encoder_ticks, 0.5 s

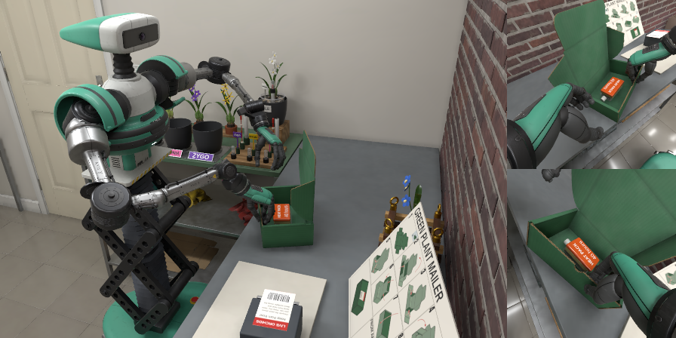R joints 53 42 -69 107 41 -57 31, 487 -52 911, 3 2 -100, 83 55 4, 0, tips 16 38 123, 20 50 126, 4 49 123, -13 47 122, -28 49 109. L joints 79 78 -94 124 72 -33 46, 430 164 990, -7 -42 -90, -97 24 -3, 51, tips 15 -14 125, 21 -80 126, 4 -80 125, -12 -81 121, -28 -83 110. Torso joints 331. Base. Camera 869 -1102 1650, -32 83 -45, 94 34 -4
2648,2521,1265,3262,2518,1403,2402,0,16,38,123,20,50,126,4,49,123,-13,47,122,-28,49,109,2951,2936,982,3462,2863,1677,2570,51,15,-14,125,21,-80,126,4,-80,125,-12,-81,121,-28,-83,110,331,0,0,2048

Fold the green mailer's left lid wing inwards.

2655,2520,1248,3252,2517,1417,2407,0,21,75,102,18,23,110,5,40,118,-13,47,122,-28,49,109,2950,2935,982,3460,2864,1677,2568,51,15,-14,125,21,-80,126,4,-80,125,-12,-81,121,-28,-83,109,331,0,0,2048
